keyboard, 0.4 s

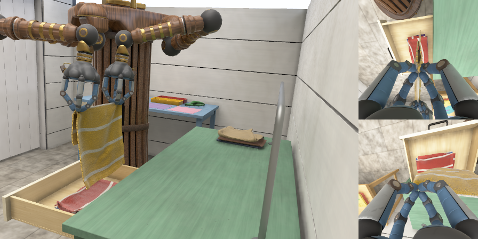R -379 225 1084, -8 99 -15, 95 12 29, 9, tips 0 -16 176, 15 -2 176, 0 13 175, -10 0 174. L -274 225 1283, -8 99 -15, 95 12 29, 13, tips 0 17 175, 16 -1 175, 0 -16 175, -15 1 174. Base. Camera 1343, 2 22 98, 100 -7 0

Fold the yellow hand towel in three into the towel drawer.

R> a27 f12 s19 q4 x9 L> a41 f13 s12 q4 x13
